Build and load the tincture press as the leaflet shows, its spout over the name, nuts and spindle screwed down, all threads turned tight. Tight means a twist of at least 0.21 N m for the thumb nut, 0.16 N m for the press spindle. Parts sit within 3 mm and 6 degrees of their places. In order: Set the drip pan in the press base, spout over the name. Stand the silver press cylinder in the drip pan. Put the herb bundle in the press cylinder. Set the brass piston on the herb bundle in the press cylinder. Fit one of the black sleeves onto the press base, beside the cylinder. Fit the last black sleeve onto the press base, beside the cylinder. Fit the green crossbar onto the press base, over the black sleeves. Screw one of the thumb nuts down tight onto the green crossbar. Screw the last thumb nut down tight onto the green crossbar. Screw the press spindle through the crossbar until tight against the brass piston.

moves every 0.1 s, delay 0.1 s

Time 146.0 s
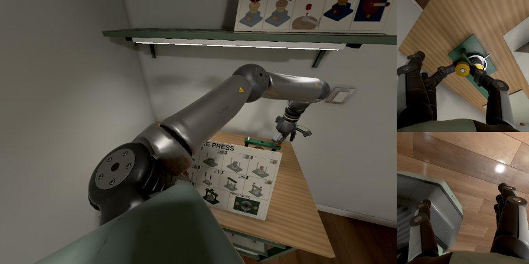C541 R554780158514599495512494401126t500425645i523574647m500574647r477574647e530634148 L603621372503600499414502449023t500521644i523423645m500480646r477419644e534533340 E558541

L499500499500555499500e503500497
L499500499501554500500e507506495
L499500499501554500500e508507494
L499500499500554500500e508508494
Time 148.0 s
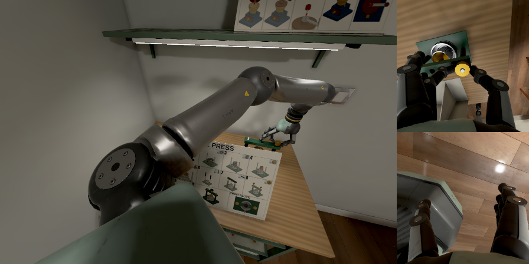C541 R554780158514599495512494401126t500425645i523574647m500574647r477574647e530634149 L603621372499600503577503436023t500521644i523423645m500480646r477419644e537534337 E558541

L499500499500556499500
L499500499500541499500
L499500499500517500500
hold
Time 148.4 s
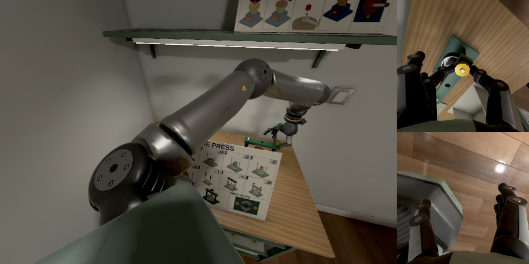C541 R554780158514599495512494401126t500425645i523574647m500574647r477574647e531634149 L603622372501600502520502402023t500521644i523423645m500480646r477419644e535530338 E558541

hold
L499499499500500500500
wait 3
Lt500492498m500515495r500501500
L499500499t500497499m500505498
L499500499500493500500t500501500m500499500r500499500
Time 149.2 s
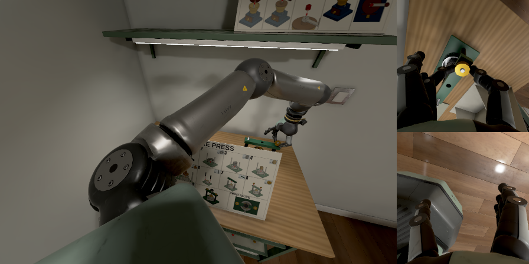C541 R554780158514599495512494401126t500425645i523574647m500574647r477574647e530634149 L603622372501600503518502402023t500521644i523423645m500480646r477420644e535529338 E558541

L499500499500481500500r500499500
L499500500499465500500t500501500
L499499500499452500500t500501500m500501500
L499499500499447500500t500503500m500499500
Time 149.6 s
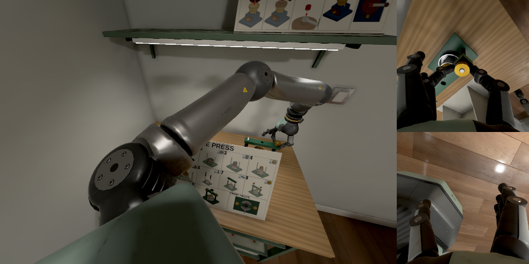C541 R554780158514599495512494401126t500425645i523574647m500574647r477574647e530634149 L603622372500600502546502411027t500522644i523423645m500477646r477419644e536532338 E558541

L498499500499446499500
L498499499499445499500t500502500
L498499500499445500500e507510495
L498499499499445500500t500501500i500488494r500490494e506504494
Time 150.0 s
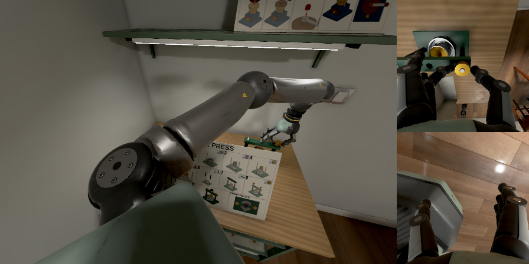C541 R554780158514599495512494401126t500425645i523574647m500574647r477574647e530634149 L603621372500600501596500473031t500525644i523423645m500476646r477419644e537537338 E558541

L498498499500446500500i500486492m500499500r500484490e502501498
L498499500500445500500t500501500i500486492r500484489e500500500
L498499500500445499500t500501500i500487491
L498499500500445499500i500490493r500496496e500501500
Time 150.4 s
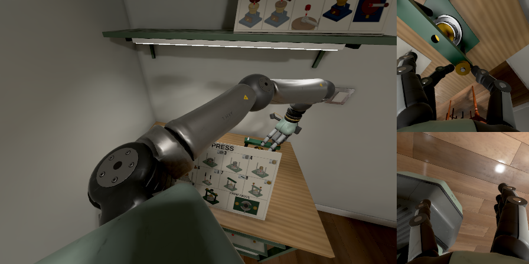C541 R554780158514599495512494401126t500425645i523574647m500574647r477574647e530634149 L603622372499600500584500554032t500526645i523410638m500475646r477405635e538538337 E558541

L498499500499445500500i500492494r500496496e501500499
L499499499499445500500i500495496e502500498
L499499499500445500500
L498499499500446500500e502502498
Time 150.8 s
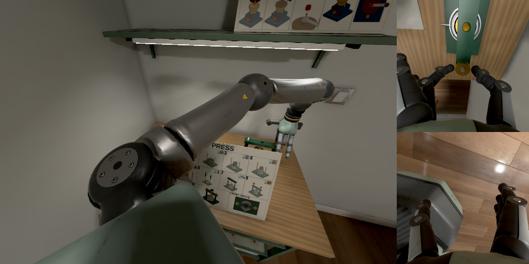C541 R554780158514599495512494401126t500425645i523574647m500574647r477574647e530634149 L604622372500600500517500599033t500526645i523399630m500475646r477405635e538538338 E558541

L498500499500445500500i500499499e500498499
L498499499500445500500e500500500
L498499499499445500500e502504499
L498500500499445500500e502504499
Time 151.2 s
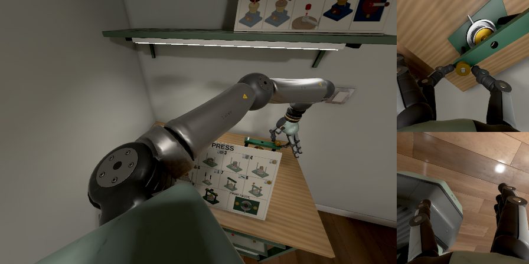C541 R554780158514599495512494401126t500425645i523574647m500574647r477574647e530634149 L604621372500600500438500579033t500526645i523398629m500475646r477405635e538538338 E558541

L499500499500446500500e501501499
L499499499500445500500e501500499
L498498499500449500500e501500499
L498499499500469500500
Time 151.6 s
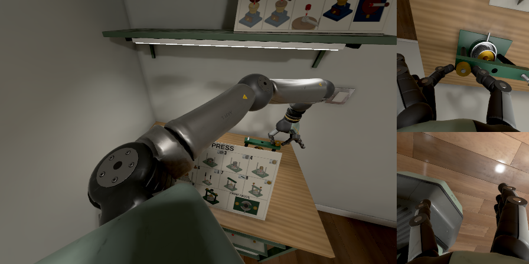C541 R554780158514599495512494401126t500425645i523574647m500574647r477574647e530634149 L603622372500600500400500507033t500526645i523397629m500475646r477405635e538538337 E558541

L498499500500489500500
hold
hold
hold
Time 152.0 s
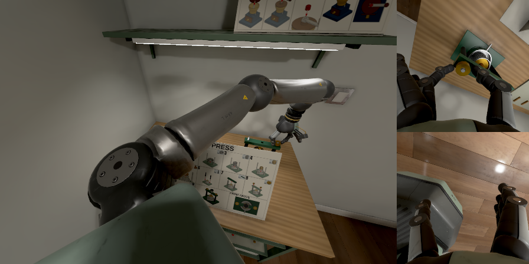C541 R554780158514599495512494401126t500425645i523574647m500574647r477574647e530634149 L603622373500600500402500479033t500526645i523397629m500475646r477405635e538539337 E558541

hold
hold
L498500499
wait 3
L498498500500501499500t500497500m500503500r500493494
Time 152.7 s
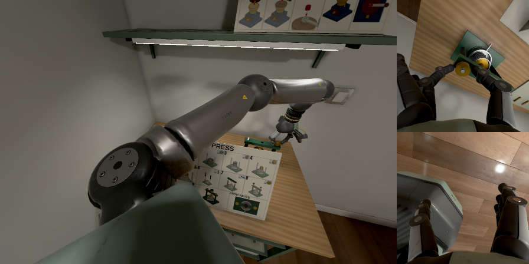C541 R554780158514599495512494401126t500425645i523574647m500574647r477574647e530634149 L603622372500600500402500479033t500526645i523397629m500475646r477405635e538539338 E558541

L498498500499502499500t500496500m500505500
hold
L498499499500502500500t500496500m500505500
L498499498500509500500t500496500m500499500
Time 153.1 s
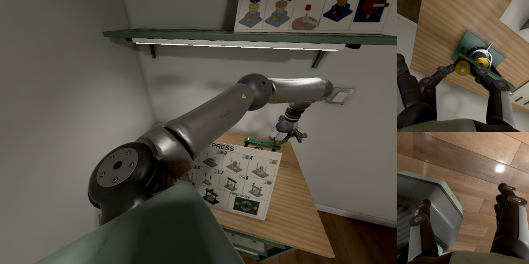C541 R554780158514599495512494401126t500425645i523574647m500574647r477574647e530634149 L603621373501600499402500481027t500523645i523397629m500478647r477400632e537538338 E558541

L498499499500519500500t500497499i500501501m500507498r500498498
L499499499501535500500t500493498i500506505m500515495r500501501
L499499499501550500500t500489496m500522492r500504504
L498499499500556500500i500506505m500520493r500506505
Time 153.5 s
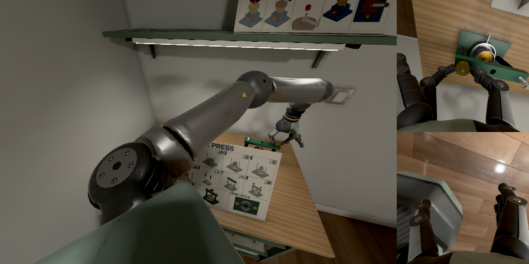C541 R554780158514599495512494401126t500425645i523574647m500574647r477574647e530634149 L603621372500600500402500522024t500522645i523400632m500480647r477401633e537537338 E558541

L498499499500556499500t500487496i500506505r500507505
L498499499501556499500i500506505r500506505e499496500
L498499499501556500500i500507505r500505503
L498499499500556500500m500520492r500504503e502501498
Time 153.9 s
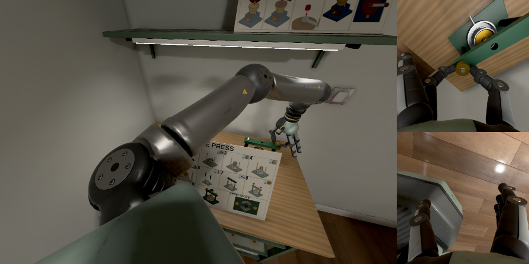C541 R554780158514599495512494401126t500425645i523574647m500574647r477574647e530634149 L603622372500600500453500588023t500521645i523407637m500480647r477408638e536533338 E558541

L498499499500556500500e502504499
L498499499500556499500i500504502r500499499e501503500
L498499499501555499500e502502499
L498499499501556500500i500504502e501502499
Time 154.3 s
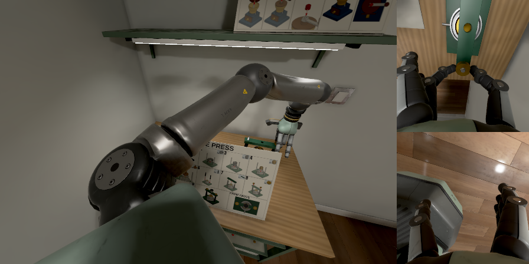C541 R553780158514599495512494401126t500425645i523574647m500574647r477574647e530634149 L603621372500600499535501593023t500522645i523413641m500480646r477413642e535532338 E558541

L498499499501556500500i500505502e503503498
L498499499500556500500
L498499499500556500500i500505502m500519493e501501499
L498499499501556499500i500504502e502504500
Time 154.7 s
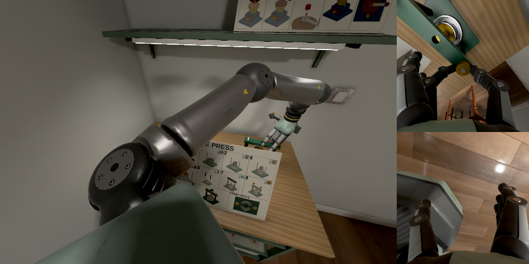C541 R553780158514599495512494401126t500425645i523574647m500574647r477574647e530634149 L603621372500600500594500535023t500522645i523419643m500481646r477416643e535532338 E558541

L498499500500555499500e501503500
L498499499500556500500e502501498
L499499499501556500500e502502498
L499499499501556499500e501500499
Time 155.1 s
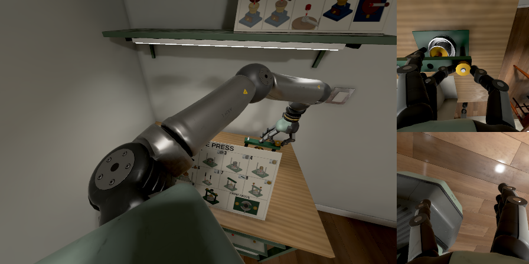C541 R553780158514599495512494401126t500425645i523574647m500574647r477574647e530634149 L603621372500600499593500462023t500522645i523422645m500481646r477416643e536532338 E558541

L498499499500558499500
L498499499500551500500
L498499499501529500500
hold
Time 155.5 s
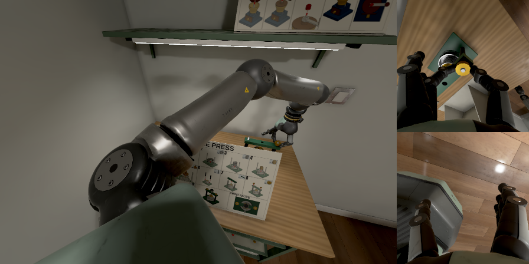C541 R553780158514599495512494401126t500425645i523574647m500574647r477574647e530634149 L603621372500600500530500405023t500522645i523422645m500480647r477416643e535530337 E558541

L498499499500501500500
hold
hold
L498499499500500500500t500491497m500513496r500497498
Lt500498499m500503499r500499500
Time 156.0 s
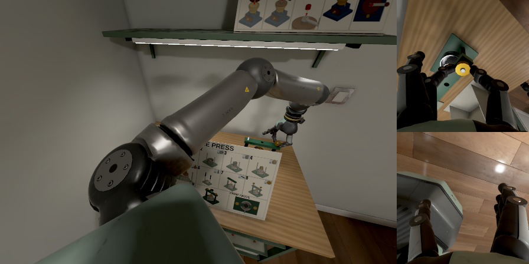C541 R554780158514599495512494401126t500425645i523574647m500574647r477574647e530634149 L603621372500600500527500404023t500522645i523422645m500480647r477416643e535529337 E558541

L498499499500492500500t500501500m500499500
L498499500500481500500e503512502
L499499500499464499500t500501500
L499500500499450500500t500501500m500500499r500501501
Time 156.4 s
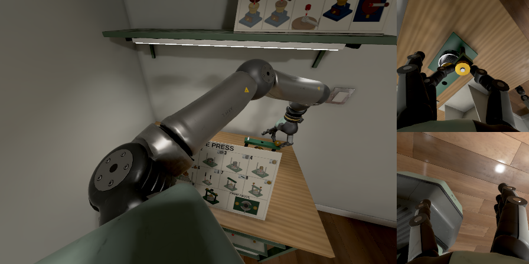C541 R554780158514599495512494401126t500425645i523574647m500574647r477574647e530634149 L603621372500600500539500408027t500523645i523422645m500478647r477416643e536531338 E558541

L498500500500445500500t500504500i500495498m500497500r500497498
L499499499500443500500t500504500m500496500
L498499499499443500500m500497500
L498499499499443500500t500501500i500490494r500494496
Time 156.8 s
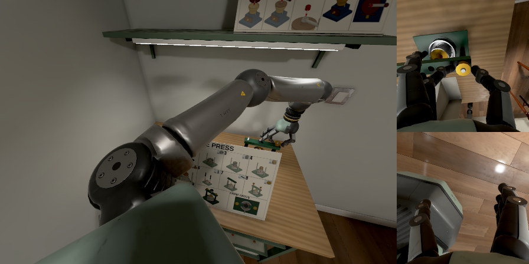C541 R554780159514599495512494401126t500425645i523574647m500574647r477574647e530635149 L603622373501600500594499465032t500526645i523419644m500476647r477416643e536537339 E558541

L498500500500444501500i500487492r500488492e504506497
L499500500500443501500i500487491r500483488e503499496
L499499499500443500500i500488491
L499498498499443500500r500493494e502502498
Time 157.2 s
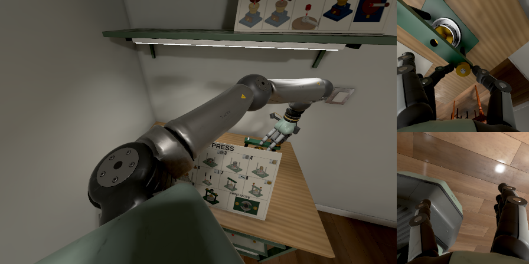C541 R554780158514599495512494401126t500425645i523574647m500574647r477574647e530634149 L603622373500600500588500548035t500527645i523407637m500475647r477407638e537538338 E558541

L498499499499443500500i500494495r500496497e502501498
L498499499500443500500r500496496e502500498
L499499499500443500500r500496497e502501498
L499499499499443500500r500496496e502502498
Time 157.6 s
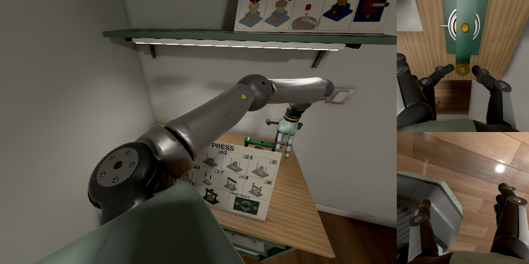C541 R554780158514599495512494401126t500425645i523574647m500574647r477574647e530634149 L603621373500600500520500598035t500527645i523398630m500475647r477402633e537539338 E558541

L499499499499443500500e502501498
L498499500500443500500r500497497e501500499
L498499500500443500500e501501499
L498499500499443500500e502504499
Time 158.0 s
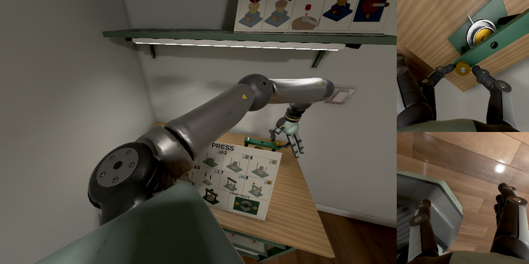C541 R554780158514599495512494401126t500425645i523574647m500574647r477574647e530634149 L603621372500600500438500579035t500527645i523397629m500475647r477399630e538538338 E558541

L498499499499443500500e502501498
L499500499500443500500e501501499
L499500499500443500500e501501499
L498499499499443500500e501503500
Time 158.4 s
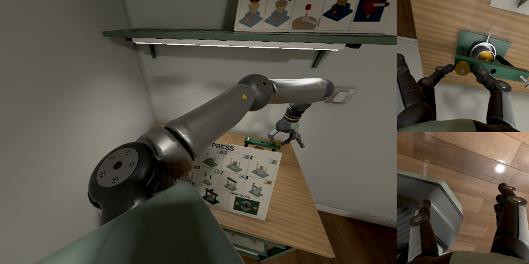C541 R554780158514599495512494401126t500425645i523574647m500574647r477574647e530634149 L603621372500600500400500504035t500527645i523397629m500475647r477398629e538539338 E558541

L498499499499443500500e501503500
L498499500500442500500e501501499
L498499499500444500500
L499499499500448500500
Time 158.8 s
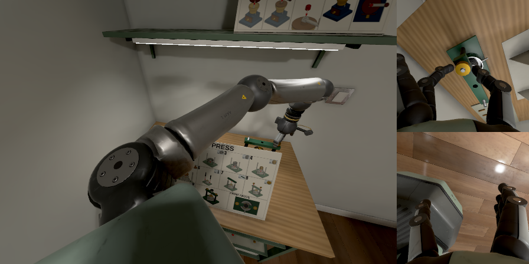C541 R554780158514599495512494401126t500425645i523574647m500574647r477574647e530634149 L603621373500600500433500426035t500527645i523397629m500475647r477398629e538539338 E558541

L498500499499467500500
hold
hold
L498499500501500500500
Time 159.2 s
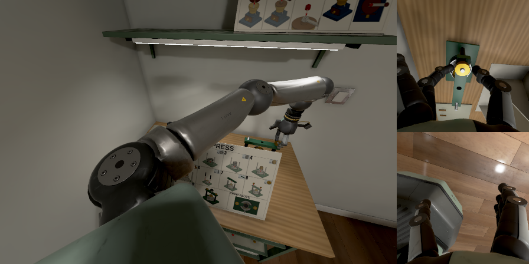C541 R553780158514599495512494401126t500425645i523574647m500574647r477574647e530634149 L603621372500600499478500403035t500527645i523397629m500475647r477398629e539542337 E558541

hold
hold
L499500499500502500500t500497500m500502500e501497498
Lt500494500m500505500
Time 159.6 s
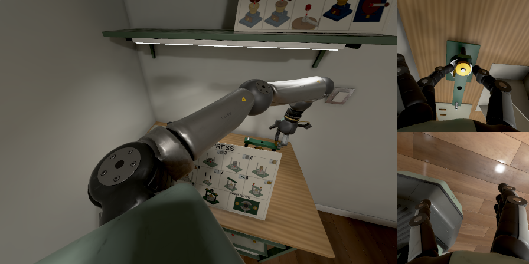C541 R554780158514599495512494401126t500425645i523574647m500574647r477574647e530634149 L603621373500600500478500403035t500527645i523397629m500475647r477398629e539542337 E558541

L498499499500501500500m500505500
L498498499500502500500t500494500m500505500
L498499499500509500500t500499500m500505500
L498499499500519500500t500495498i500501501m500507498r500501501
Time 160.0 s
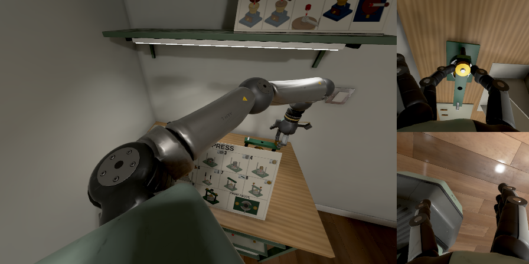C541 R554780158514599495512494401126t500425645i523574647m500574647r477574647e530634149 L603621373500600500475500403027t500523646i523397629m500478647r477398629e539540337 E558541

L498499500500535499500t500490496i500506505m500514494r500505504e496490502
L498499499500549499500t500486495m500520492r500506505
L498499499500555500500i500506505r500506505
L499499499500556500500t500486495i500506505r500506505
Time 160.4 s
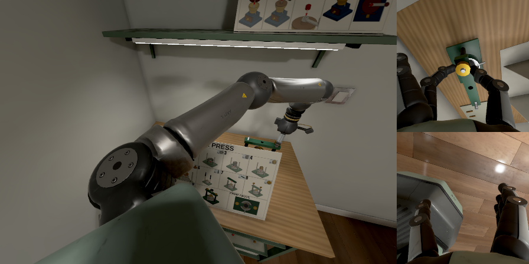C541 R554780158514599495512494401126t500425645i523574647m500574647r477574647e530634149 L603622373500600500439500420024t500522645i523400632m500480646r477400631e537536338 E558541

L499498499501555500500i500506505r500507505e499495499
L498499500501556499500i500507505r500507505e500499500
L498499500500556500500r500507504e501501499
L499498499500556500500r500507504e502502498
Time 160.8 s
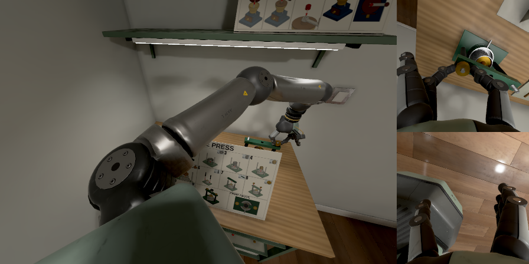C541 R554780158514599495512494401126t500425645i523574647m500574647r477574647e530634149 L603622372500600500400500504023t500521645i523408638m500480646r477409638e536534338 E558541

L499499499500556500500i500503502m500520492r500507504e501502499
L499499499500556500500i500503502r500507504e502501498
L499498499501556500500r500507503e501501499
L499499499501556500500e502504499
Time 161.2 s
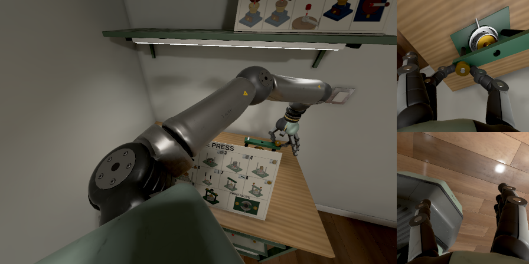C541 R554780158514599495512494401126t500425645i523574647m500574647r477574647e530634149 L603622372500600499437500577023t500521645i523413641m500480646r477417643e536534338 E558541

L499499499500556500500e501502499
L499498499500557500500e501501499
L498498499500556500500e502501498
L498499499501556500500e501501499
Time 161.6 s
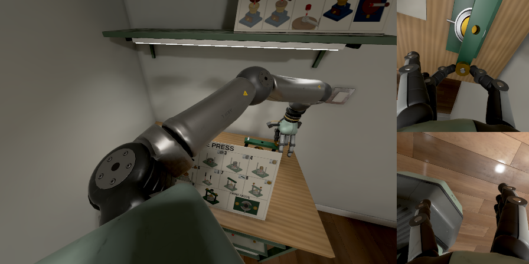C541 R554780158514599495512494401126t500425645i523574647m500574647r477574647e530634149 L603622372500600500517500599023t500521645i523414642m500480646r477422645e536534338 E558541

L499499499501556499500e502503499
L498498499500556499500e502502499
L498499499500556500500e502501498
L499499499501556500500e502501498
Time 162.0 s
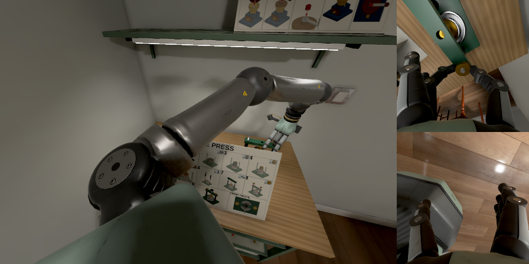C541 R554780158514599495512494401126t500425645i523574647m500574647r477574647e530634149 L603622372500600499585500552023t500521645i523414642m500480646r477422645e536534338 E558541

L498498499501556499500e502502499
L498499499500557499500e501503500
L498499499500557500500e502501498
L498498499501556500500e502500498
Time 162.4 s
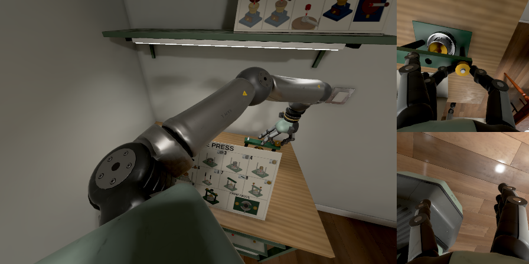C541 R554780158514599495512494401126t500425645i523574647m500574647r477574647e530634149 L603622372500600499595500470023t500521645i523414642m500480646r477422645e536534338 E558541

L499498499501556499500
L499499499500552499500
L498498499500533500500
hold
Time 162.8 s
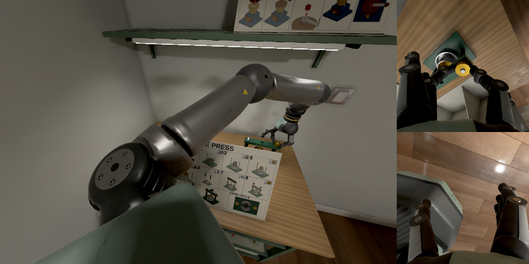C541 R554780158514599495512494401126t500425645i523574647m500574647r477574647e530634149 L603622372500600500542500409023t500521645i523414642m500480646r477422645e536532338 E558541

hold
hold
hold
hold
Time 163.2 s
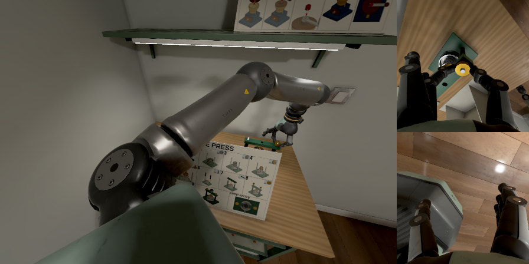C541 R554780158514599495512494401126t500425645i523574647m500574647r477574647e530634149 L603622372500600500533500406023t500521645i523414642m500480646r477422645e536531337 E558541

L498499499500502500500t500493498m500510497
L498498499500501500500t500501500m500501500
L498498499500492500500m500499500
L498499500500481500500t500501500
L499499500500466500500
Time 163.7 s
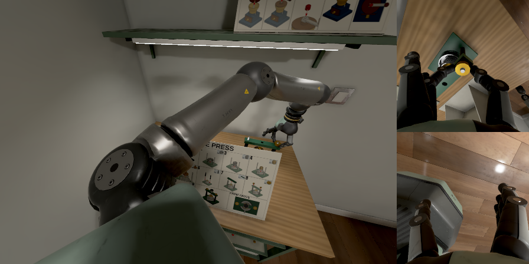C541 R553780158514599495512494401126t500425645i523574647m500574647r477574647e530634149 L603622372500600500534500406026t500523645i523414642m500479647r477422645e536531337 E558541

L499499500500452500500t500501500i500499499m500499500r500498499
L499500500500446500500t500503500m500497500
L498500499500445500500t500504500
L498500499499446500500t500503500i500496498r500495498
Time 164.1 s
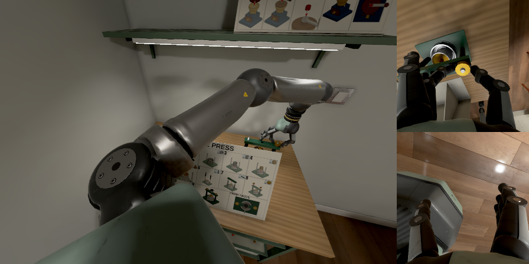C541 R554780158514599495512494401126t500425645i523574647m500574647r477574647e530634149 L603622373500600500586500449029t500524645i523414642m500477647r477421644e537536338 E558541

L498499499499446500500t500501500i500491494r500487493e502506499
L498499499500446500500i500490492r500484490e501501499
L498498499500446500500i500490492r500485490e501500499
L499499499500445500500i500492493r500490493e502501498
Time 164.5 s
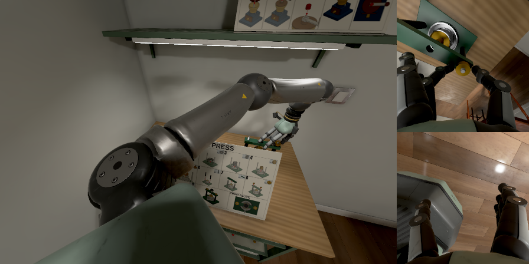C541 R554780158514599495512494401126t500425645i523574647m500574647r477574647e530634149 L603622373500600500596500529034t500527645i523407637m500475647r477410638e537538338 E558541

L499499499500445500500i500494495r500493495e502501498
L499499499499445500500r500496497e502501498
L498499499499445500500r500498498e502501498
L498499499500445500500e502502498
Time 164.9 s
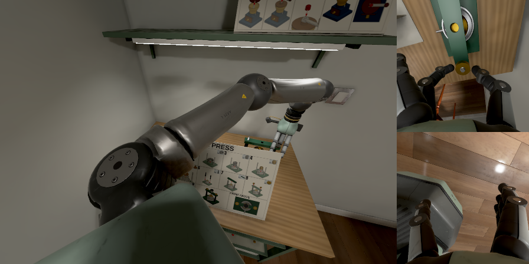C541 R554780158514599495512494401126t500425645i523574647m500574647r477574647e530634149 L603622373500600500543500590034t500527645i523398630m500475647r477398630e537538338 E558541

L498499499500445500500r500499499e502501498
L498499499499446500500r500497497e502501498
L498499500499445500500e502501498
L498499500500445500500e501501499
